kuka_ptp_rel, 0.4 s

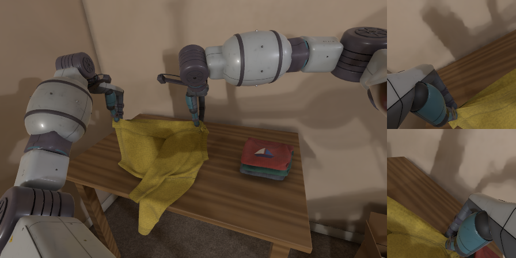R joints 143 20 -96 97 69 -97 103, 798 47 218, -1 1 -100, 88 -47 -1, 0, tips 19 45 154, 29 62 155, 6 63 154. L joints 108 37 -35 70 64 -86 -11, 956 337 220, 0 -1 -100, -88 48 0, 0, tips 19 -46 154, 26 -62 154, 6 -62 154. Torso joints 260. Base. Camera 139 238 551, 85 -23 -48, -29 -96 -5

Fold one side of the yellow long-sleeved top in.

R: PTP_REL {A1 -2.25, A2 1.76, A3 -2.21, A4 -0.96, A5 -2.63, A6 2.68, A7 -0.22}
L: PTP_REL {A1 -0.49, A2 -3.84, A3 -1.44, A4 -4.63, A5 -1.60, A6 3.61, A7 -2.30}
L: GRIP(0.2)
